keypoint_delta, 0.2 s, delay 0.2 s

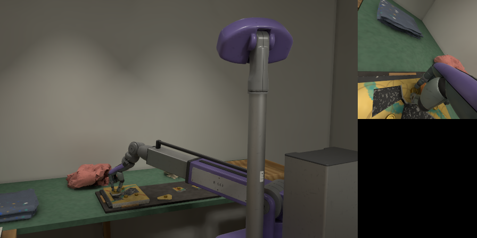R -304 540 1658, 1 100 -1, -94 1 35, 0, tips 15 36 122, 16 63 122, 7 33 70, -8 29 64, -17 31 57. Base. Camera 601, 0 12 99, 100 0 0

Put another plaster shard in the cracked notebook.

R499502500502500500502500500t501510496i501491498m500500500r500500499l500500501 B500500500
